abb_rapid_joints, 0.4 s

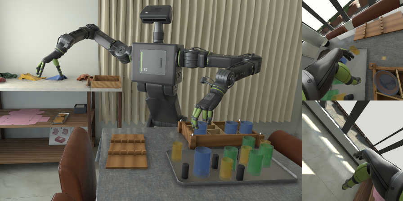R joints 31 120 -37 119 77 -55 63, 355 -524 1008, 0 0 -100, 78 -63 0, 96, tips 15 -12 123, 21 106 124, 4 106 125, -13 107 122, -28 104 102. L joints 80 86 -90 110 91 -45 -7, 436 369 885, 0 0 -100, -87 49 0, 71, tips 15 -4 124, 24 -90 125, 6 -89 125, -10 -40 64, -21 -39 59. Torso joints 374. Base. Camera 1437 520 1219, -91 -35 -24, -37 93 4
T_ROB_R: MoveAbsJ [31.0,119.6,-37.0,119.3,77.4,-54.6,63.2], vmax, fine, tool0;
T_ROB_R: g_MoveTo 96.0;
T_ROB_R: Set_thumb [15.0,-12.0,123.1];
T_ROB_R: Set_index [21.1,105.7,124.2];
T_ROB_R: Set_middle [4.0,106.3,125.3];
T_ROB_R: Set_ring [-12.5,106.7,121.6];
T_ROB_R: Set_little [-28.1,104.4,102.2];
T_ROB_L: MoveAbsJ [80.3,86.0,-89.7,110.0,90.8,-44.7,-7.4], vmax, fine, tool0;
T_ROB_L: g_MoveTo 71.0;
T_ROB_L: Set_thumb [14.9,-3.6,124.5];
T_ROB_L: Set_index [24.2,-89.8,125.3];
T_ROB_L: Set_middle [6.2,-89.5,125.3];
T_ROB_L: Set_ring [-9.8,-40.1,63.6];
T_ROB_L: Set_little [-21.2,-39.0,59.1];
Set_torso [374.5];
Set_base [0.0,0.0,0.0];

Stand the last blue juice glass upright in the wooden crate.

T_ROB_R: MoveAbsJ [31.0,119.5,-37.1,119.3,77.3,-54.6,63.3], vmax, fine, tool0;
T_ROB_R: Set_thumb [14.9,-12.0,123.1];
T_ROB_L: MoveAbsJ [83.4,67.3,-90.8,80.2,101.9,-47.5,-22.3], vmax, fine, tool0;
T_ROB_L: g_MoveTo 71.3;
T_ROB_L: Set_thumb [15.0,-3.3,124.5];
T_ROB_L: Set_index [24.1,-90.4,125.2];
T_ROB_L: Set_middle [6.1,-90.0,125.2];
T_ROB_L: Set_ring [-9.8,-40.1,65.6];
T_ROB_L: Set_little [-20.7,-38.8,59.7];
